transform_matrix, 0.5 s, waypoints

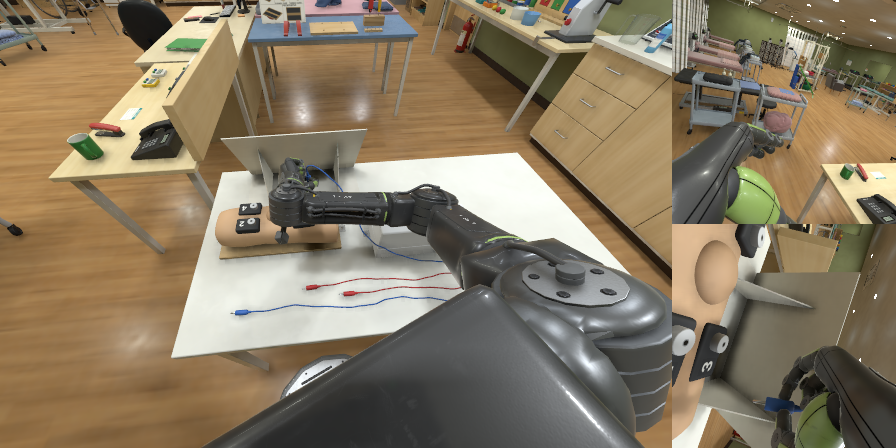R 562 -195 204, 36 -82 -44, 91 41 -1, 2, tips 15 34 107, 20 55 109, 6 46 62, -10 43 56, -22 42 51. L 422 410 587, 82 -18 -54, -31 -94 -16, 96, tips 15 12 123, 21 -106 124, 4 -106 125, -13 -107 122, -28 -104 102. Base. Head -27 53. Camera 88 -32 648, 53 -27 -80, -45 -89 0
right matrix: -0.187 0.913 0.363 0.562 0.402 0.408 -0.820 -0.195 -0.896 -0.008 -0.443 0.204; gripper: 0.002; thumb: 0.015 0.034 0.107; index: 0.020 0.055 0.109; middle: 0.006 0.046 0.062; ring: -0.010 0.043 0.056; little: -0.022 0.042 0.051
left matrix: 0.478 -0.305 0.824 0.422 -0.294 -0.939 -0.177 0.410 0.828 -0.158 -0.539 0.587; gripper: 0.096; thumb: 0.015 0.012 0.123; index: 0.021 -0.106 0.124; middle: 0.004 -0.106 0.125; ring: -0.013 -0.107 0.122; little: -0.028 -0.104 0.102
base: 0.000 0.000 0.000
head: -0.472 0.926

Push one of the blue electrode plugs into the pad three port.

right matrix: -0.137 0.913 0.384 0.580 0.410 0.405 -0.817 -0.158 -0.902 0.045 -0.430 0.172; gripper: 0.000; thumb: 0.016 0.042 0.103; index: 0.021 0.046 0.104; ring: -0.010 0.044 0.056
left matrix: 0.477 -0.305 0.824 0.422 -0.295 -0.939 -0.177 0.410 0.828 -0.159 -0.538 0.587
